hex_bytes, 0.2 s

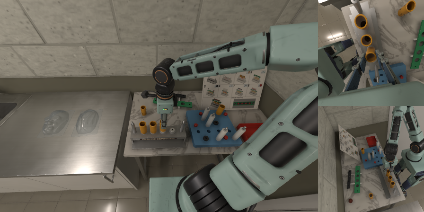R 22 480 333, 0 100 0, -3 0 100, 35. Base. Camera 647, 0 74 68, 100 0 0

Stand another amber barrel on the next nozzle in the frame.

7F77FE830800800800CDC800800800
